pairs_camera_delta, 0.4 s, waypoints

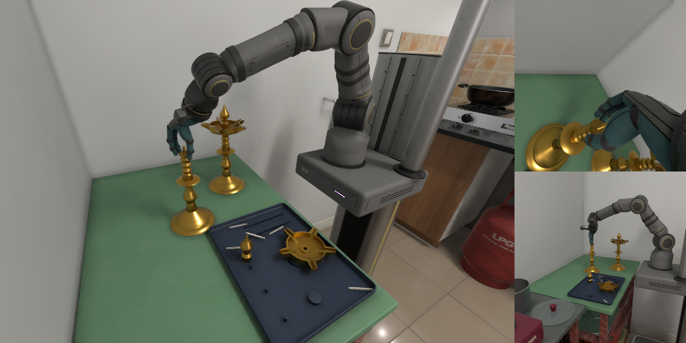R -185 -46 579, -4 88 48, -80 -31 51, 31, tips 11 18 104, 18 61 105, 4 62 105. Base. Camera 467, 4 -88 -48

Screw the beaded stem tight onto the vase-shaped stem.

position x=+1 y=-1 z=+2 rotation rx=+0.0 ry=+0.5 rz=+0.3 grip=-12 thumb thumb_x=+1 thumb_y=+6 thumb_z=+0 index index_x=+0 index_y=-6 index_z=+0 middle middle_x=+0 middle_y=-6 middle_z=+0 | base forward=+0 left=+0 turn_left=+0.0
